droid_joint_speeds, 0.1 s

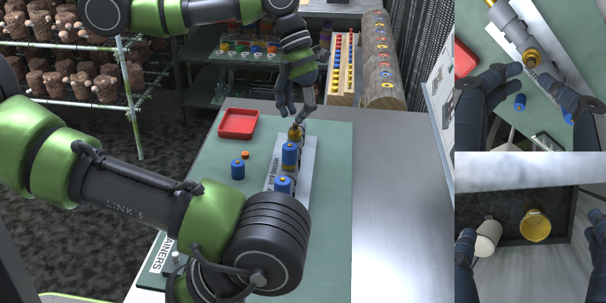R joints 5 44 32 -3 -116 -5, 624 -271 88, 0 0 -100, 100 0 0, 126, tips 0 -75 146, 12 74 147, -12 74 147. L joints 9 30 67 31 -76 123, 680 266 138, -4 4 -100, 69 -72 -5, 18, tips 0 18 146, 12 -17 147, -12 -17 146. Torso joints 829. Base. Camera 728 -549 617, -20 79 -58, 98 21 -4

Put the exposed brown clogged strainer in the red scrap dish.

[0.00, -0.01, 0.03, 0.00, -0.01, 0.00, 0.00, 0.000, 0.000, 0.000, 0.000, 0.000, 0.000, 0.000, 0.000, 0.000, 0.00, -0.01, -0.08, 0.01, 0.07, -0.05, 0.86, 0.000, 0.000, 0.000, 0.000, 0.000, 0.000, 0.000, 0.000, 0.000, 0.000, 0.000, 0.000, 0.00]
